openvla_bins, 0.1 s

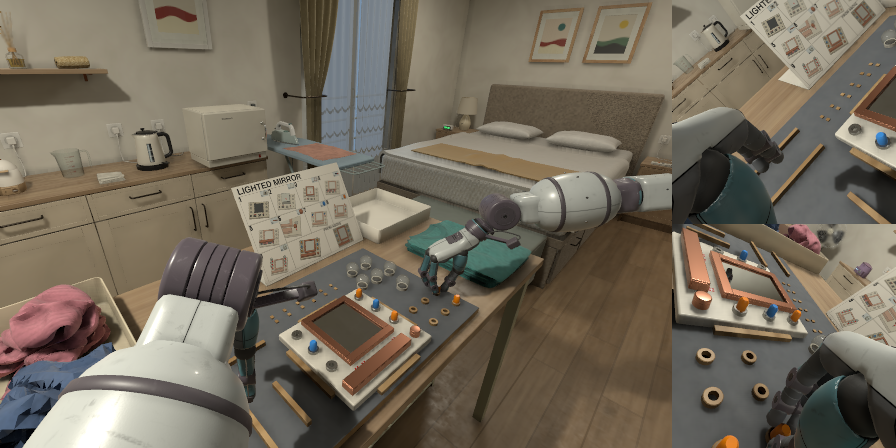R 283 169 928, -9 90 44, -100 -6 -7, 9, tips 22 41 153, 34 69 155, 9 71 155. L -155 209 541, -2 90 44, 40 41 -82, 119, tips 21 12 152, 30 -128 154, 6 -128 154. Base. Camera 599, 2 -90 -44

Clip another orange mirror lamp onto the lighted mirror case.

128 128 128 128 128 128 0 128 130 128 128 127 128 128 127 128 128 128 128 128 128 128 255 128 128 128 128 128 128 128 128 128 128 128 128
